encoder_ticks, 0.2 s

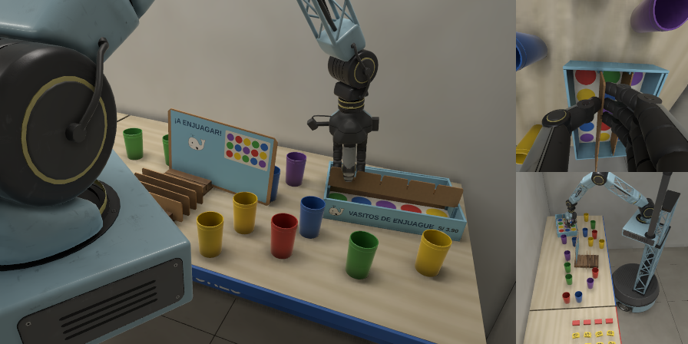R joints -34 51 -25 99 33 28 -52, 766 182 110, 16 -3 -99, 73 68 10, 0, tips 0 -12 175, 30 9 178, 0 9 178, -30 9 178. Torso joints 628. Base. Camera 47 -386 584, 53 70 -49, 82 -58 5
1663,2632,1767,3173,2420,2362,1460,0,0,-12,175,30,9,178,0,9,178,-30,9,178,628,0,0,2048

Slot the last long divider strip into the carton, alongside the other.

1663,2638,1773,3177,2420,2344,1455,0,0,-1,170,30,5,176,0,3,176,-30,2,176,628,0,0,2048
